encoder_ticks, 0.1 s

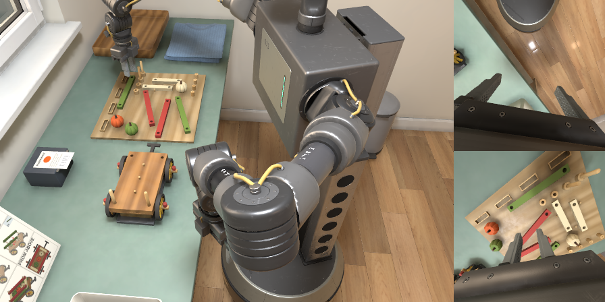R joints 111 55 -130 84 -69 14 -24, 521 -518 933, 0 0 -100, -62 -78 0, 30. L joints 114 45 -126 140 -65 -3 -157, 365 298 940, 0 0 -100, -41 91 0, 110. Torso joints 742. Base. Camera 451 776 1761, -17 -67 -72, -97 24 0
3306,2677,573,3005,1268,2207,1772,30,3340,2560,614,3639,1307,2010,260,110,742,0,0,2048

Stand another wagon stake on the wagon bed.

3294,2716,552,2910,1271,2228,1692,30,3340,2559,614,3639,1307,2010,260,110,742,0,0,2048
